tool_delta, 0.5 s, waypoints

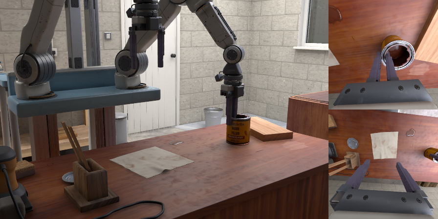R -50 93 1032, 0 100 0, 83 0 55, 80. L 244 319 1215, 0 100 0, 83 0 55, 12. Camera 403, 0 22 98, 100 0 0

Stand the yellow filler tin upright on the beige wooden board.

R500500500 L512539452500500500488
